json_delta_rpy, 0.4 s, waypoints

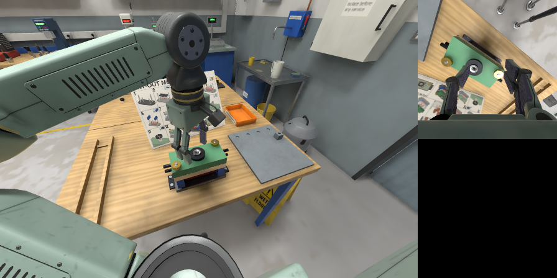R 503 -78 216, 0 -1 -100, -57 82 -1, 70. Base. Camera 234 -28 496, 69 -24 -68, -33 -94 0

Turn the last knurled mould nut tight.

{"done": true}
